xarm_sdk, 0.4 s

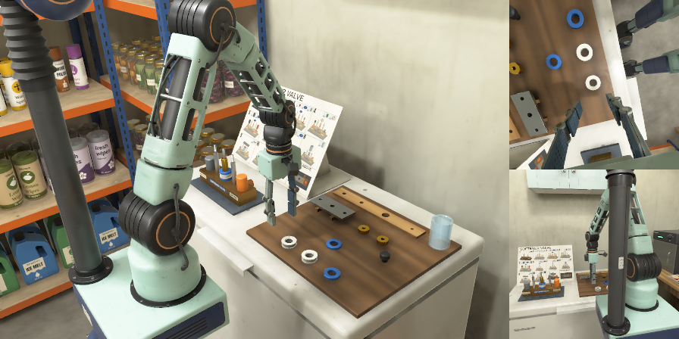R 413 122 95, 0 0 -100, -100 0 0, 57. Base. Camera -235 -722 784, 50 73 -46, 81 -59 -7
arm.set_servo_cartesian([413.0, 122.1, 94.6, -180.0, 0.3, -90.1])
arm.set_gripper_position(350)
base.move(0.0, 0.0, 0.0)

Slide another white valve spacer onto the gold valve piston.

arm.set_servo_cartesian([407.3, 86.6, 71.0, -180.1, 0.0, -90.1])
base.move(0.0, 0.2, 0.0)
